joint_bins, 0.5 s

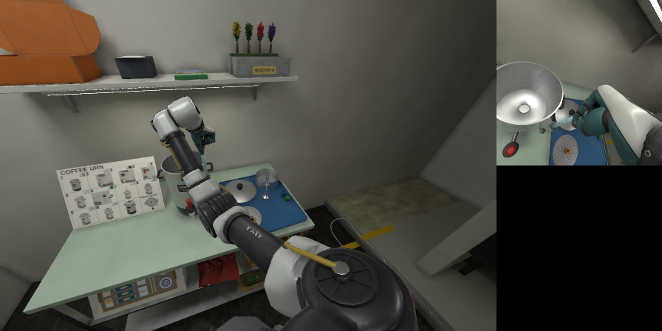R joints 61 7 73 -24 -105 36, 610 -368 398, 2 -1 -100, 59 -80 1, 0, tips 15 38 125, 17 49 125, 6 44 69, -10 41 61, -21 40 55. Torso joints 388. Base. Head -46 35. Camera 60 -66 747, 56 -59 -58, -72 -69 1

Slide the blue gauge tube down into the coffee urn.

110 128 132 131 140 136 1 128 128 128 128 128 128 128 128 128 128 128 128 128 128 128 128 128 128 128 128 128
